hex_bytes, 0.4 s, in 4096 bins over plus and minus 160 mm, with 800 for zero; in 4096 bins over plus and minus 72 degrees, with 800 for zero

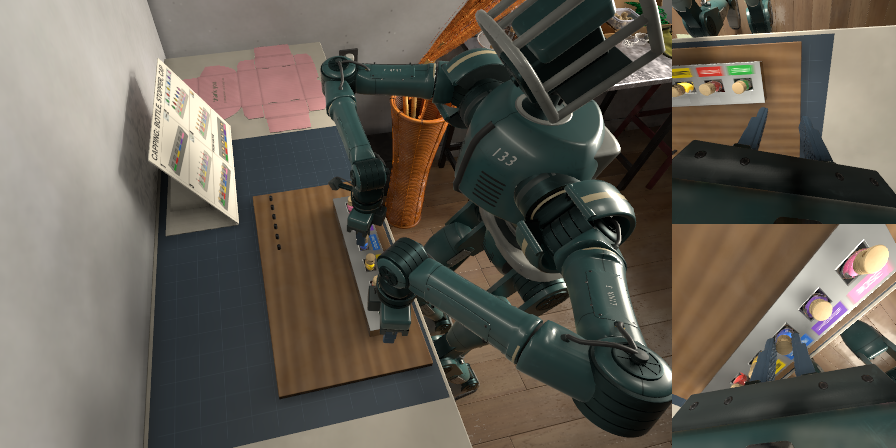R 68 837 631, 0 100 0, 40 0 92, 22. L 100 753 361, 0 100 0, -6 0 -100, 45. Base. Camera 914, 0 78 62, 100 0 0

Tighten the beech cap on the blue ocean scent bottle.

7F78068027FF803AD4FFF800800800800800800979800800800
